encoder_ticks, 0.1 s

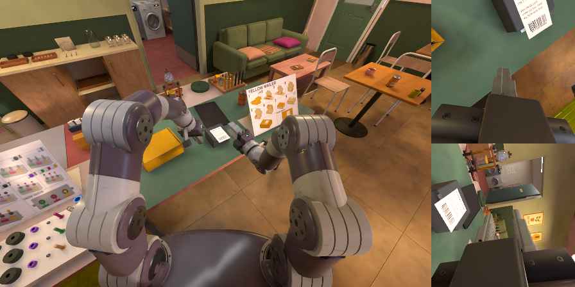R joints -1 14 44 107 -31 -77 -83, 548 -71 189, 86 51 0, 0 0 100, 30. L joints -7 17 21 89 24 41 -18, 512 70 149, 20 -30 -93, -17 -95 27, 0. Torso joints 586. Base. Head 0 49. Camera 22 0 686, 66 0 -75, 0 -100 0
2038,2206,2554,3264,1700,1172,1107,30,1965,2236,2289,3063,2326,2516,1848,0,586,0,0,2048,2048,2602

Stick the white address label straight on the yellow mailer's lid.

2038,2211,2558,3260,1700,1167,1104,30,1965,2235,2289,3063,2326,2516,1847,1,586,0,0,2048,2048,2602
